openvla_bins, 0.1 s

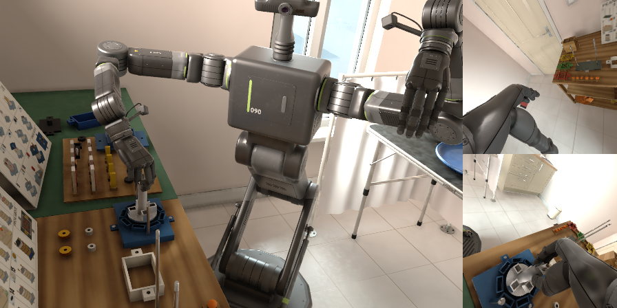R -246 82 1239, -5 88 48, 77 34 -54, 15, tips 14 30 124, 24 60 125, 5 61 125, -10 43 56, -22 42 51. L 358 -71 915, -8 88 47, 40 -40 82, 96, tips 15 12 123, 21 -106 124, 4 -106 125, -13 -107 122, -28 -104 102. Base. Camera 816, 8 -88 -47

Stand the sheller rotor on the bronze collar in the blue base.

128 128 128 128 128 128 6 127 121 130 129 132 129 128 132 129 128 128 128 128 128 128 128 128 128 128 128 128 255 128 128 128 128 128 128 128 128 128 128 128 128 128 128 128 128 128 128
